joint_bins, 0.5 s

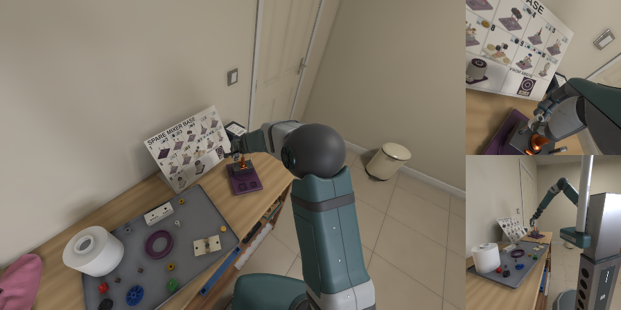R joints -27 35 99 5 4, 614 306 147, 4 7 -100, 91 41 6, 8, tips 15 35 124, 24 59 126, 7 57 125. Torso joints 686. Base. Camera 19 190 780, 69 15 -71, 21 -98 0

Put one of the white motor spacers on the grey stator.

128 134 129 121 128 0 128 128 128 128 128 128 128 128 128 128 128 128 128
